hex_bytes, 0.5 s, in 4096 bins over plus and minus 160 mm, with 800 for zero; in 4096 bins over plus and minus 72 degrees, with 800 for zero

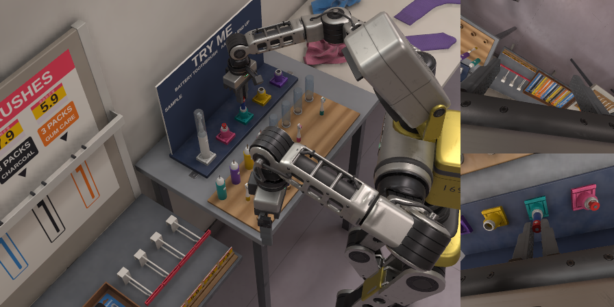R -73 1398 1366, 0 100 0, -60 0 -80, 13. L 6 1037 683, 0 100 0, -27 0 -96, 110. Base. Camera 1514, -6 77 63, 100 8 0

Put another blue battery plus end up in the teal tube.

8017FE8A3800800800E87800800800800800800000800800800
